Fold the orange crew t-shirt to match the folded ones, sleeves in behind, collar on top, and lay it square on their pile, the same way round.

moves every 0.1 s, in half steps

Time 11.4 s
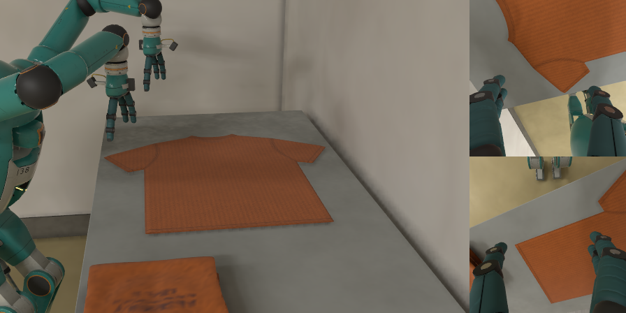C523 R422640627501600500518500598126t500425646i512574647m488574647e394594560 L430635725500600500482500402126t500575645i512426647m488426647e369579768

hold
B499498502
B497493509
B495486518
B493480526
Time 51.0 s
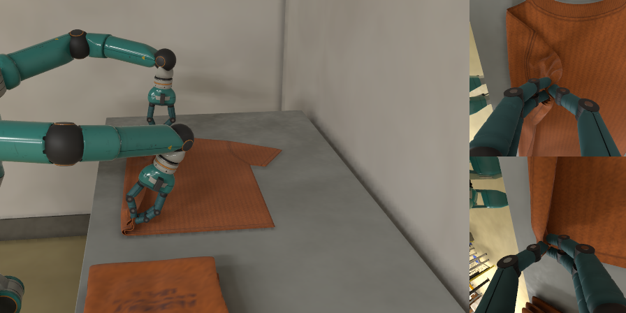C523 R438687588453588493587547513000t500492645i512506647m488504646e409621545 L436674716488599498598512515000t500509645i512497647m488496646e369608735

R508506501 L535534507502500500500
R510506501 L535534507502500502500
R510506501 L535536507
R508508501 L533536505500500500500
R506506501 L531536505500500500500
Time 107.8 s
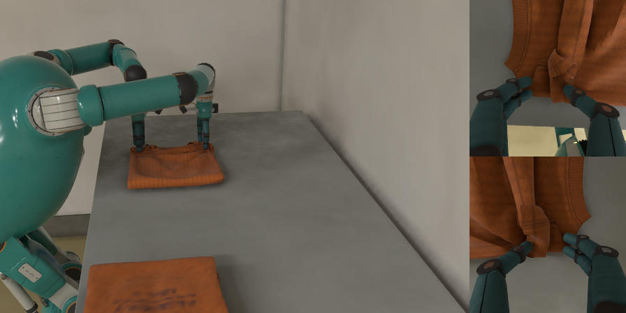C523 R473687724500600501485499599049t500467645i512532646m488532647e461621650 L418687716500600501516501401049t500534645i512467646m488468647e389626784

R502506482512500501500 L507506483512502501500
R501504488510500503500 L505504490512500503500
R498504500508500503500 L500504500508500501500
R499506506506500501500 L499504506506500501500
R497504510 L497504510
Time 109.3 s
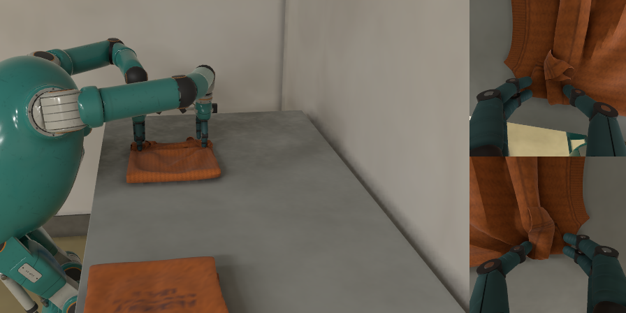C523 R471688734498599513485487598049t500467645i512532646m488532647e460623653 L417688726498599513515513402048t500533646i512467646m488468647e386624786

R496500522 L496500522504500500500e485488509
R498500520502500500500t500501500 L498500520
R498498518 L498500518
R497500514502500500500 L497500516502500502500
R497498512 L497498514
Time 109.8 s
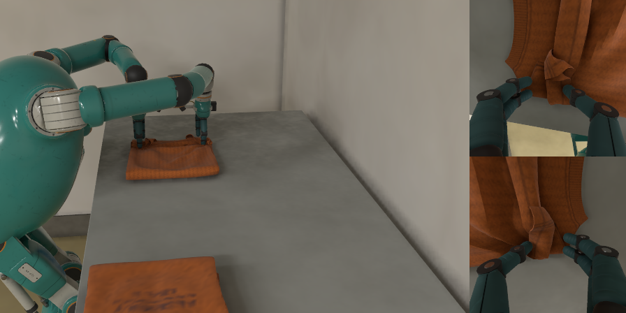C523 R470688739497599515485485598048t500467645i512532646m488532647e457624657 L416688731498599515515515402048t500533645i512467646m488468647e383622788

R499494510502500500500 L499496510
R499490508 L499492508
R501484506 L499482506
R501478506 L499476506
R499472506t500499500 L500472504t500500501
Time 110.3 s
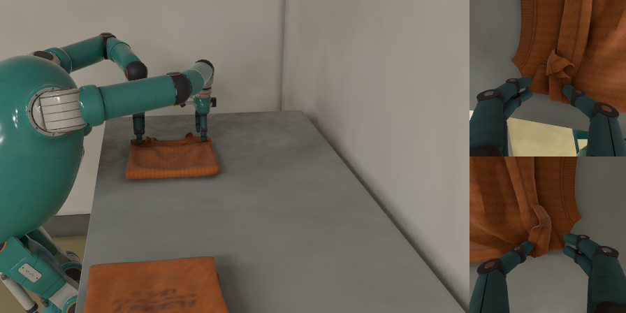C523 R470685741497599515485484598048t500467645i512532646m488532647e455623659 L415684733497599515515515402048t500533645i512467646m488468647e380620789

R498472504 L500474502
R500484502 L500484502t500501500
R502496500
hold
hold
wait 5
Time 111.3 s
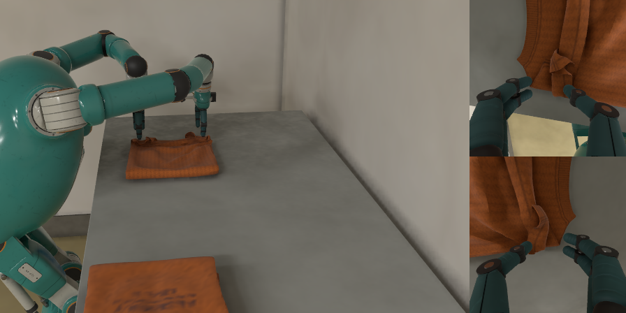C523 R470681742498599516485484598049t500467645i512532646m488532647e455621660 L415680734497599515515516402049t500534645i512467646m488468647e380618789

R501490488t500501500i500499500m500499500 L501490488t500499500i500502500m500501500
R504482476t500504500i500497500m500497500e518478476 L504482476t500496500i500503500m500503500
R505480467t500501500i500500501m500499500e523478466 L505480467t500499500i500501500m500501500
R505484463i500499500 L503484464t500493499i500505499m500505499
R504490457 L505488459t500501500i500499500m500499500
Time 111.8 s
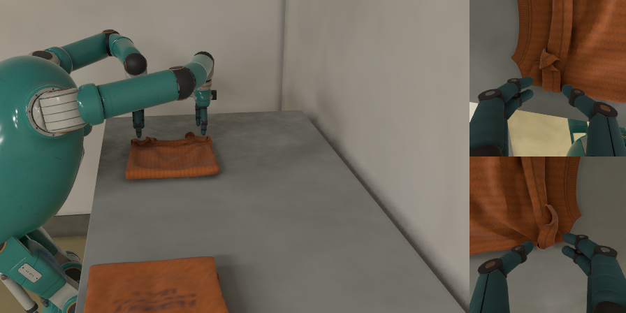C523 R471677735498599516485484598046t500468645i512531647m488531647e460617653 L416677727497599515515516402044t500531645i512470646m488470646e386617786

R506492453 L506492453i500499500m500499500
R507498443 L507498443e553498459
R510498435 L508500433502500500500e562496448
R511500421502500502500 L509500421e569498436
R512504411 L510502411502500500500
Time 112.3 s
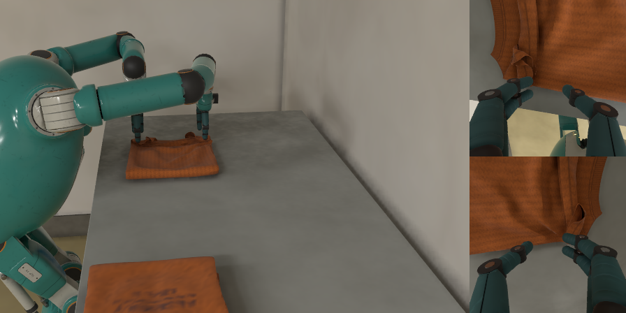C523 R473676718498599517485483597046t500468645i512531646m488531647e467615635 L418676711498599516515517402046t500532645i512469646m488469646e401616774

R514504402 L512504405
R513502400e515494398 L511504401502500500500
R512502405502500502500e508490405 L512504405
R510504413 L510504411500500500500
R510506425 L510504425500500500500
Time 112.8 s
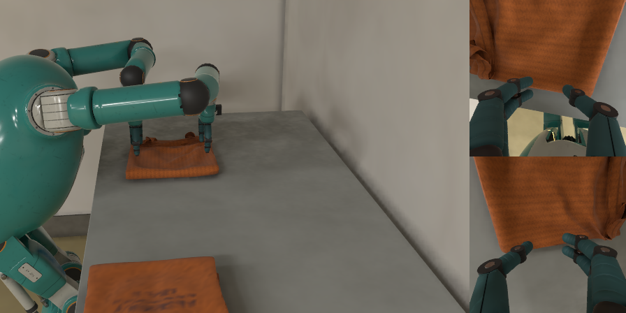C523 R476677693497598518485481597046t500468645i512531646m488531647e471614608 L421677685497598518515518403046t500532645i512469646m488469646e417617749

R509508437500500500500 L509506439
R508506451 L508508453500500500500
R505508461 L505510461
R503512468 L503512468
R504516474 L504514474
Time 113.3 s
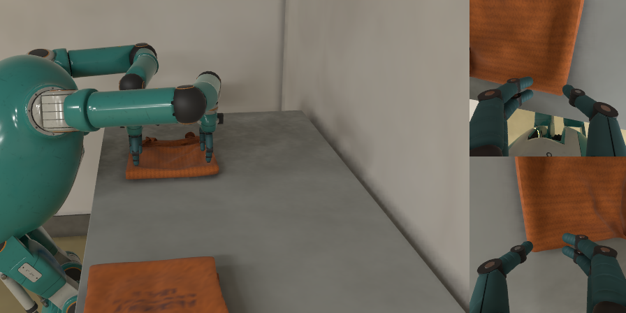C523 R478679679497598519485481597046t500468645i512531646m488531647e469615595 L422679672497598519515519403046t500532645i512469646m488469646e422619736

R504520480 L502518480
R503518484 L503518486
R501510492 L501512494
R500504498 L500504498
hold
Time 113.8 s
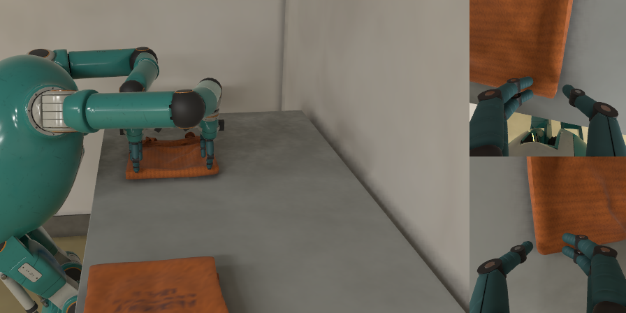C523 R478683676497598519485481597046t500468645i512531646m488531647e469616592 L423682668497598519515519403046t500532645i512469646m488469646e422621732

hold
R500508498t500504500i500497500m500497500 L500508500t500496500i500504500m500504500
R502514498502500500500t500508499i500495499m500494499 L500516502t500493498i500505499m500505499
R502518498t500503500i500497500m500497500 L500518502t500497500i500502500m500503500
R502516498t500509498i500493499m500493499 L500516500t500491498i500506499m500506499
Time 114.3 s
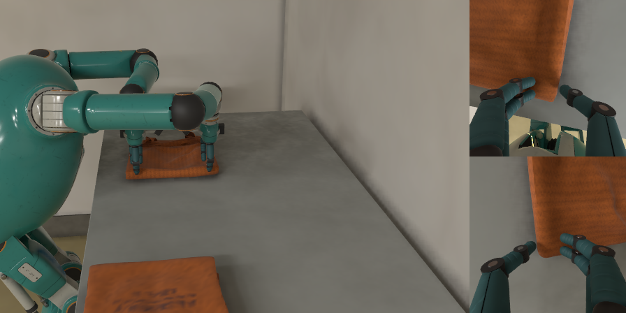C523 R478686675497598519485481597037t500473645i512527646m488527646e469618591 L423685669497598519515519403038t500527645i512472646m488473646e422622733

R500516500t500498500i500500501m500501500 L500516500t500483495i500513497m500513497
R500516500m500501500 L500516502t500502501i500500501m500499501
R500516500t500496501e500498498 L500514502
R500514500 L500512502
R500512502i500501500 L498512502
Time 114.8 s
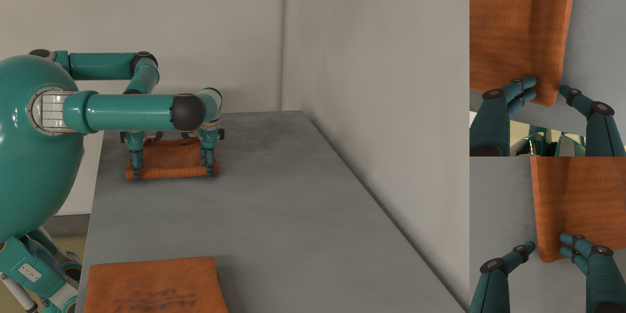C523 R478690675497598519485480597038t500472645i512527647m488527646e469618592 L423689669497598519515519403037t500528645i512474647m488473647e422625733

R500512502500500502500 L498512502m500499500
R500512502 L500512502
R500510502 L500512500
hold
R500506500 Li500499500
hold
Rm500501501
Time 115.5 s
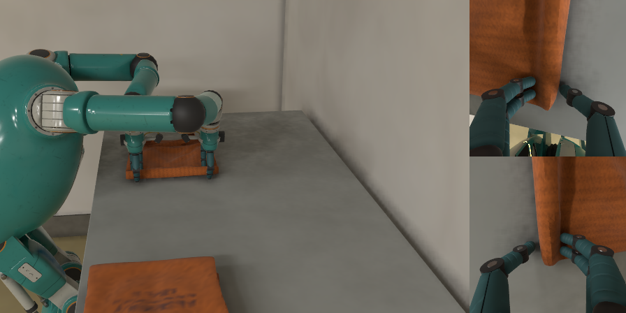C523 R478692676497598519485481597038t500472645i512527647m488528647e469620592 L423691669497598518515518403038t500527645i512473647m488472647e422626733

Rt500499501 Lt500502501m500499500
hold
Lt500503501
Rt500501501i500498500m500498500 Lt500500501i500502500m500501500
R500506504504500500500t500505500i500495500m500494500 L498504504504500500500t500496500i500505500m500505500
R499506506506500501500 L499504508508500501500
R499506508508500501500t500505500i500495500m500494500 L499504510510502503500t500495500i500505500m500505500
R499504508508500501500t500505500i500495500m500494500 L499504510510500501500t500496500i500505500m500505500
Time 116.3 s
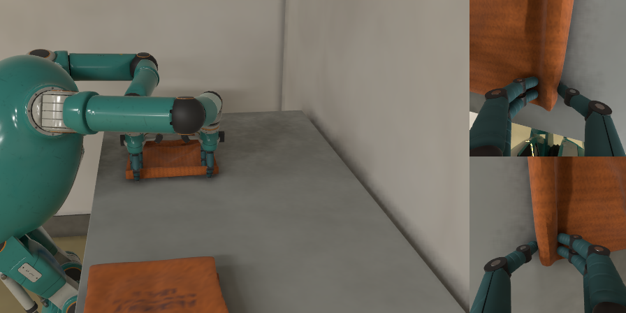C523 R478692677497597523485476596027t500477645i512522647m488521647e469620592 L423691670497597523515523404028t500523645i512478647m488477646e423626732

R499504508508500503500t500504500i500495500m500494500 L499504510510500501500t500496500i500505500m500505500
R499504508510500503500t500504500i500495500m500494500 L499504508510500501500t500496500i500505500m500505500
R499504506510500501500t500504500i500495500m500495500 L499502508508500503500t500496501i500505500m500505500
R499502506508500501500t500504500i500495500m500495500 L499502508508500503500i500505500m500505500
R500502504508500501500t500504500i500495500m500495500 L501502506510500501500t500496500i500505500m500505500e503488486
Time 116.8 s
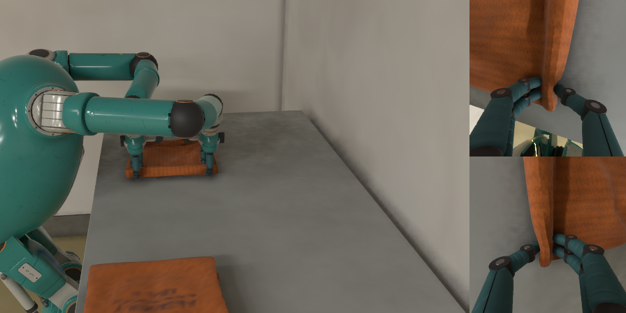C523 R478692679495595531486469594015t500483645i512515647m488514647e469622589 L422691672495595530515530406017t500518646i512484647m488483647e423625729

R500502504508500501500t500504500i500495500m500494500 L500504504510500501500t500495500i500506500m500505500e504480478
R500502502508500501500t500505500i500495500m500494500 L498504502510500501500t500495500i500506500m500506500
R500502502508500501500i500494500m500493499 L500502504508500501500t500495500i500507499e502480478
Rt500500499i500494500m500492499 L500502504506500501500t500501500i500508499m500507499e501482486
R500504500502500502500t500500499i500493499m500492498 L500504502i500509499m500508499
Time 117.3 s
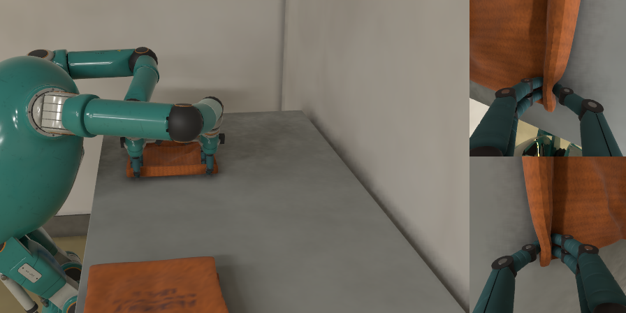C523 R478691680495593537486463592010t500484646i512511648m488511648e468623586 L422691673495593537514537408012t500516646i512487648m488487648e424619724

Ri500492499m500497499 Lm500508499
R500504500t500501500i500492499 Li500504499m500508499
Rt500501500i500492499 Lt500490497i500511495m500509496
Rt500503499i500495498m500494498 Lt500478490i500520490m500518491
Rt500516494i500486493m500485494 Lt500468482i500527485m500525485
Rt500526486i500478487m500476488 Lt500468482i500527486m500525487
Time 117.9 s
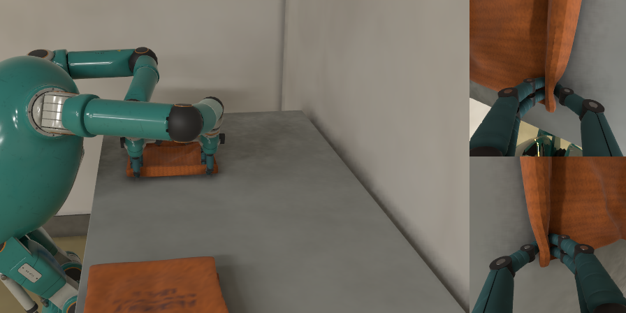C523 R478691680494593537486462592008t500483646i512506648m488509647e468623586 L422691673495593537514537408007t500515645i512491647m488491647e424619724

Rt500531482i500474484m500473485 Lt500469482i500526486m500524487
Rm500474486
Ri500476486
Rt500529484
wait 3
R500494498496500500500 L500490500498500500500
R500480498494500499500 L500478500494500501500
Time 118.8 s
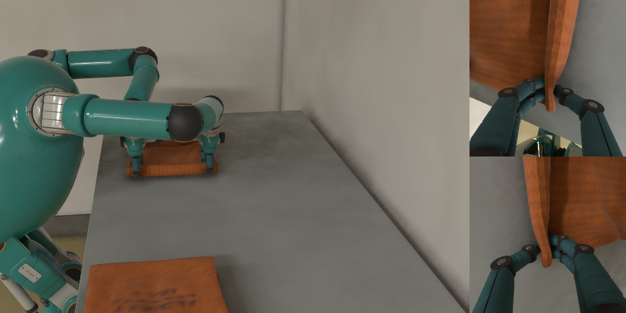C523 R478690680494593536486463592004t500486644i512505647m488508647e468623586 L422690673495593536515537408006t500515645i512492647m488492646e424619724

R500472500494500499500 L500470500494500499500
R500468500494500499500 L500468500494500499500
R500466500494500501500e501476510 L500466498494500501500
R500466500494500501500 L500466498494500501500
R500464500494500499500 L500464498494500499500
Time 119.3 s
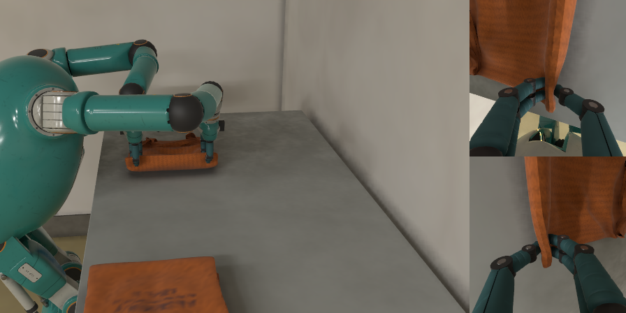C523 R478681679495595531486469594003t500486644i512505647m488507647e468618588 L422681672495595531515531406006t500515645i512492647m488492646e423614728

R500462500494500499500 L500462500494500499500
R500458500494500499500 L500460498494500501500
R502458498494500499500 L502458496494500501500
R502454496494500501500 L501454492494500499500
R501452492494500501500 L501452492494500499500
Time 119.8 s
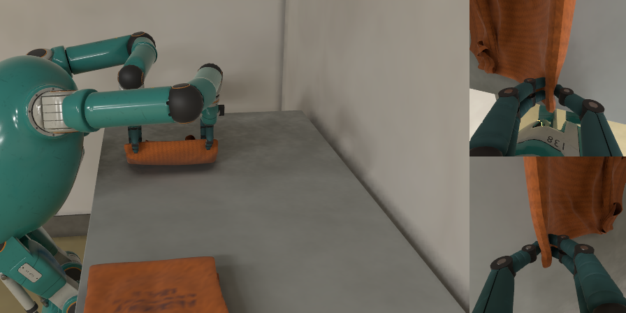C523 R478669679496597526486474595003t500486644i512505647m488507647e468612590 L422669671496597525515525404006t500515645i512492647m488492646e421608731

R503450490494500499500 L501450490494500499500e490454499
R503448488492500499500e498486502 L503448488494500501500e486442497
R503444486492500499500e494468503 L503444486494500501500e486450495
R503448486492500499500e492462501 L503444486494500499500e490468499
R503444484494500499500 L503444484494500499500
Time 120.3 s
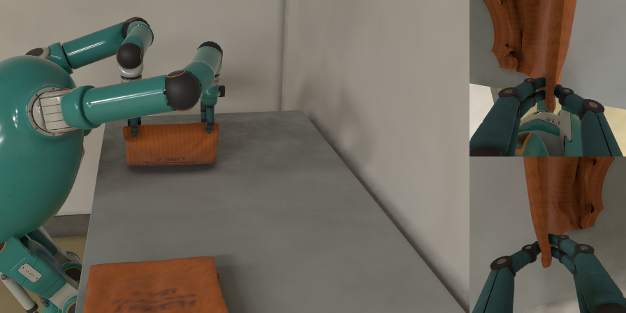C523 R479655675497598519485480597003t500486644i512505647m488507647e467605591 L423654668497598520515520403006t500515645i512492647m488492646e418597731

R503446484494500501500 L502446482494500499500
R504444482494500501500 L504444480494500499500
R502444482494500499500 L504444482494500499500
R502446482494500499500 L502446482494500501500
R504448482492500499500 L502448482494500501500m500523488e485464491
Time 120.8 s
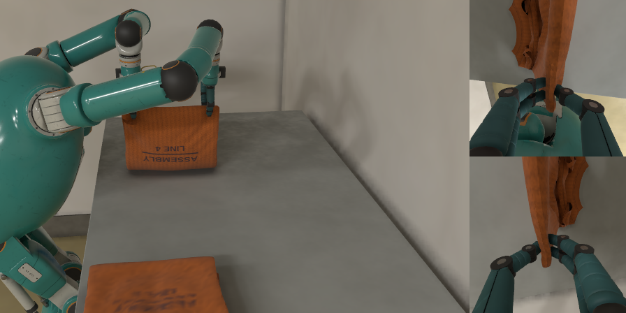C523 R479640670498599514485486598003t500485644i512505647m488507647e465599590 L424639662498599514515514402006t500515645i512492647m488492646e416590729

R504450482492500499500 L504450482494500499500e477452494
R502452482494498499500 L504452482494500499500e481460490
R502454480494498499500 L502454480494500499500
R504454480 L502454480494500499500
R504456480496500500500 L504454480
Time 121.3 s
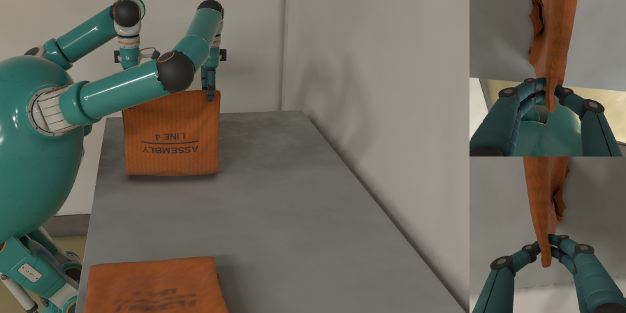C523 R480627664498600509485491598003t500485645i512505646m488507647e463594591 L425626657499600509515509402006t500515645i512492646m488492646e412581725

R504454478496500498500e490476499 L504456478496500500500i500524487
R504456476494500499500 L504454476496500498500
R504456476 L504454476496500498500
R504458476496500500500e488476497 L504458474496500498500
R506458473496500498500e484468497 L506458473496500498500
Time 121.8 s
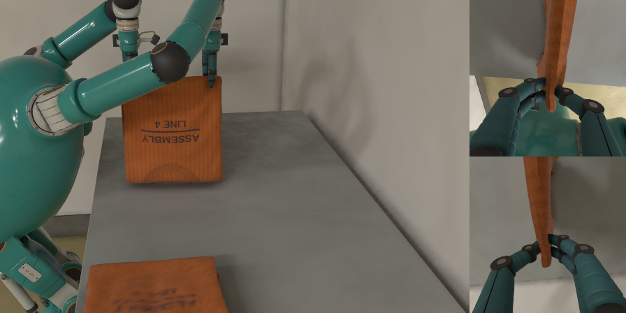C523 R481615657499600505485495599003t500485645i512505646m488507647e460588590 L426614650499600505515505401006t500515645i512492646m488492646e409576718

R504458476496500498500e482466498 L504458476496500498500
R502460476494500499500e482468498 L504462476496500500500
R504464478e486476499 L504464478496500498500
R504468480496500500500e490484501 L504468480496500498500
R502470482496500498500e490482503 L502470482494500499500
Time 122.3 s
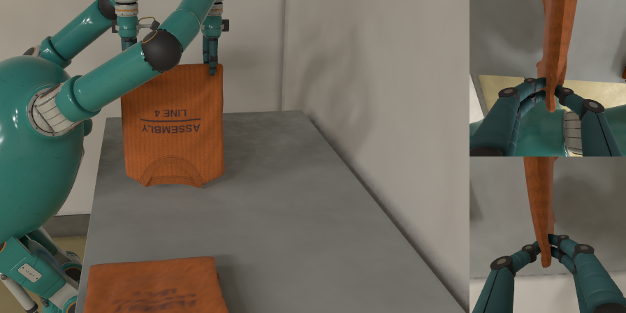C523 R482605651499600502485498599003t500485645i512504646m488506647e456581589 L427605644500600502515502401005t500515645i512493646m488492646e406572711

R503472486496500498500e490482503 L503472484
R503476488e490484501 L501476486
R503478486e488482499 L501478488
R501480486e486480497 L503478488
R501480488e484480497 L503480488
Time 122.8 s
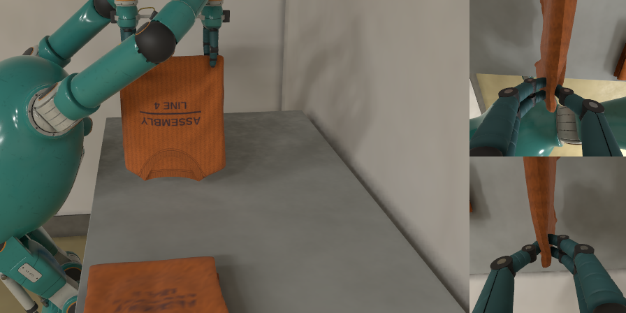C523 R483599647500600500485500599003t500485645i512504646m488506647e453576589 L427598640500600500515500401005t500515645i512493646m488492646e404570705

R501480490e486482499 L501482490
R501482492e488484501 L501482490
R501484492e488484501 L501484492
R501486492e490486501 L501486492
R501488494e492488501 L501488494
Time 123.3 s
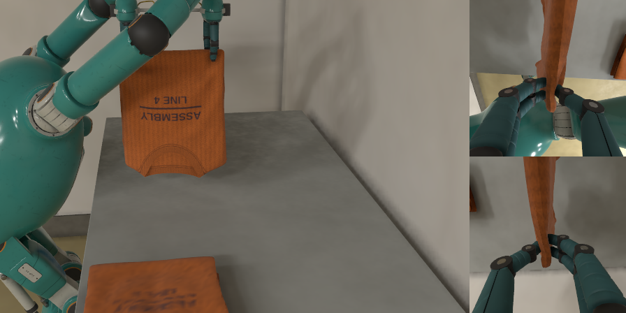C523 R483594645500600500485500599003t500485645i512504646m488506647e449572589 L428594638500600500515500401005t500515645i512493646m488492646e401569700

R502492496e492490501 L499490494
R502496498
hold
hold
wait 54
B500499500
